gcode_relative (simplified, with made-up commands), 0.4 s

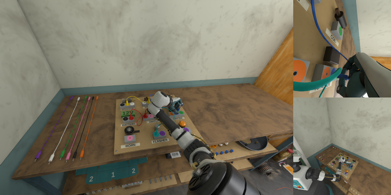R 351 -606 42, -58 -36 -73, 50 -87 4, 1, tips 16 35 106, 18 56 109, 6 45 63, -10 43 56, -22 42 51. Base. Head -41 34. Camera 90 -63 561, 59 -54 -60, -65 -76 4

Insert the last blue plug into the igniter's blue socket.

G91 G1 X3.4 Y4.4 Z0.0 A0.0 B0.0 C0.0 S0.0
M100 (thumb) -1.2 -7.5 4.7
M100 (index) -1.6 4.8 4.8
M100 (little) -0.4 0.0 -1.1
